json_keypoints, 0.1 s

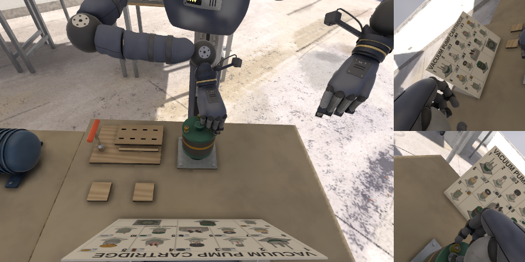R 407 120 996, 3 1 -100, 85 53 3, 8, tips 15 31 124, 16 63 126, 7 45 65, -10 42 57, -22 41 51. L 418 370 1150, 1 -1 -100, -91 42 -1, 15, tips 17 -26 106, 17 -68 108, 7 -44 74, -10 -40 66, -21 -39 59. Base. Camera 865 143 1490, -65 -11 -75, -23 97 6
{"right": {"points": [404.3, 119.2, 1116.3, 395.6, 112.7, 996.0, 419.3, 127.5, 996.7], "thumb": [14.7, 30.8, 124.1], "index": [15.8, 62.6, 125.6], "middle": [6.9, 44.9, 64.7], "ring": [-9.9, 42.3, 57.0], "little": [-22.0, 41.3, 51.1]}, "left": {"points": [417.4, 370.5, 1270.2, 402.6, 377.1, 1150.0, 434.0, 362.6, 1150.3], "thumb": [17.4, -26.2, 106.1], "index": [17.3, -67.7, 108.2], "middle": [6.6, -43.7, 73.8], "ring": [-10.1, -40.3, 66.2], "little": [-21.1, -39.0, 59.4]}, "base": [0.0, 0.0, 0.000]}

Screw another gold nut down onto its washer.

{"right": {"points": [405.6, 117.5, 1116.0, 399.4, 108.2, 995.7, 414.7, 131.6, 996.4], "thumb": [14.8, 31.0, 124.1], "index": [14.8, 63.5, 125.6], "middle": [6.4, 43.9, 69.9], "ring": [-9.9, 40.2, 61.3], "little": [-21.4, 39.7, 56.4]}, "left": {"points": [417.3, 371.1, 1270.0, 402.3, 377.9, 1149.9, 434.2, 363.1, 1150.2], "thumb": [17.3, -25.5, 106.8], "index": [17.3, -68.2, 108.1], "middle": [6.6, -43.8, 73.7], "ring": [-10.1, -39.5, 66.0], "little": [-21.4, -39.4, 59.0]}}
